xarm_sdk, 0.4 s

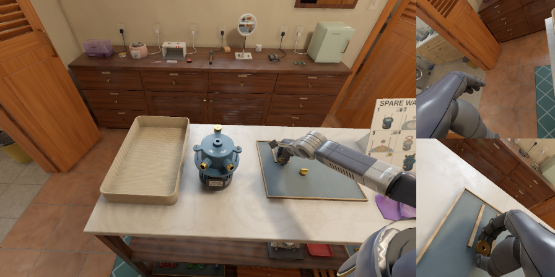R 530 -414 26, 0 0 -100, 94 -33 0, 20, tips 15 28 124, 24 63 125, 7 63 125, -10 40 63, -21 39 57. L 378 441 307, 0 0 -100, -94 -35 0, 96, tips 15 12 123, 21 -106 124, 4 -106 125, -13 -107 122, -28 -104 102. Base. Head -12 45. Camera 99 -4 646, 70 -15 -70, -21 -98 1
right.set_servo_cartesian([530.1, -414.3, 26.4, -179.9, 0.1, 70.6])
right.set_gripper_position(179)
right.move_thumb(15.3, 27.7, 124.2)
right.move_index(23.7, 63.2, 125.0)
right.move_middle(6.5, 62.6, 125.3)
right.move_ring(-9.6, 40.5, 62.6)
right.move_little(-20.5, 38.9, 56.8)
left.set_servo_cartesian([378.2, 441.1, 307.4, -179.7, 0.1, -69.7])
left.set_gripper_position(850)
left.move_thumb(15.0, 12.0, 123.1)
left.move_index(21.1, -105.7, 124.2)
left.move_middle(4.0, -106.2, 125.3)
left.move_ring(-12.5, -106.9, 121.5)
left.move_little(-28.1, -104.4, 102.2)
base.move(0.0, 0.0, 0.0)
head.move(-11.9, 45.1)

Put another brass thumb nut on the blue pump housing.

right.set_servo_cartesian([530.5, -414.9, 66.2, -180.0, 0.1, 70.6])
right.set_gripper_position(45)
right.move_thumb(16.1, 39.9, 121.1)
right.move_index(22.8, 57.7, 123.3)
right.move_middle(6.3, 57.1, 123.5)
right.move_ring(-9.6, 40.5, 58.6)
right.move_little(-20.5, 39.4, 53.8)
left.set_servo_cartesian([377.9, 441.3, 307.5, -179.7, 0.1, -69.7])
base.move(0.1, -0.1, 0.0)
